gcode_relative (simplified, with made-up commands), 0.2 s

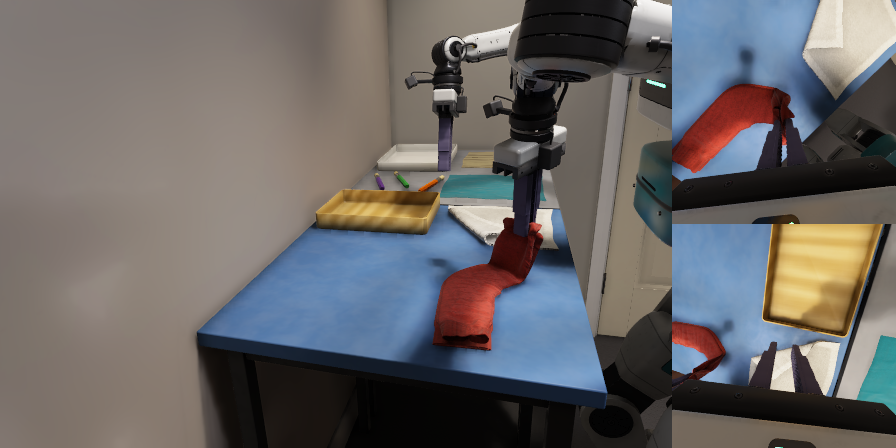R 492 -236 142, 1 26 -97, -2 -97 -26, 26. L 327 42 102, 0 -16 -99, -59 -79 13, 8. Base. Camera 379 882 416, 31 -89 -34, -95 -31 -7

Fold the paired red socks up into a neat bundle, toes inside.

T2 G91 G1 X23.1 Y35.5 Z16.6 A-7.1 B4.2 C9.2 S8.4
